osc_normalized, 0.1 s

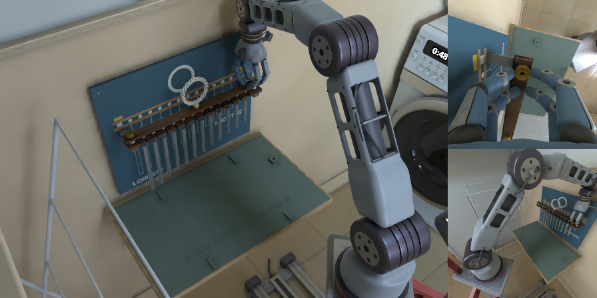R 642 -511 354, 0 -1 -100, -86 52 0, 23, tips 18 -19 147, 18 20 147, -18 12 145, -18 -11 145. Base. Camera 505 582 1165, 14 -69 -71, -98 -19 -1

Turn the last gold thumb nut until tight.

[-0.020, 0.004, -0.002, 0.000, 0.000, 0.331, 0.56, 0.000, -0.014, 0.000, 0.000, 0.014, 0.001, 0.000, 0.019, 0.000, 0.000, -0.021, 0.000, 0.000, 0.000, 0.000]
